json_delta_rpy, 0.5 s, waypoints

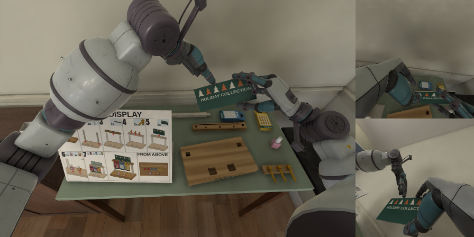R 496 -382 1083, 81 42 -41, 36 20 91, 62, tips 23 1 153, 21 111 155, 8 56 78. L 555 -286 1126, -35 -61 -71, -93 16 33, 11, tips 22 -36 153, 24 -80 154, 9 -55 93. Base. Camera 191 -30 1430, 60 -25 -76, -38 -92 0

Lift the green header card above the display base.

{"right": {"position": {"x": 0.3, "y": 1.5, "z": 1.6}, "rotation": {"roll": -0.1, "pitch": -0.3, "yaw": 0.7}, "grip": 0.39, "thumb": {"thumb_x": -0.2, "thumb_y": 11.4, "thumb_z": 0.7}, "index": {"index_x": 1.1, "index_y": -10.0, "index_z": 0.9}, "middle": {"middle_x": 0.0, "middle_y": -0.6, "middle_z": 0.6}}, "left": {"position": {"x": 0.0, "y": 0.1, "z": -0.8}, "rotation": {"roll": 0.0, "pitch": -0.2, "yaw": 0.2}, "grip": 0.10, "thumb": {"thumb_x": 0.1, "thumb_y": 0.2, "thumb_z": 0.0}, "index": {"index_x": -0.1, "index_y": -0.3, "index_z": 0.1}, "middle": {"middle_x": 0.0, "middle_y": 0.0, "middle_z": 0.4}}, "base": {"forward": -0.1, "left": -0.1, "turn_left": 0.0}}
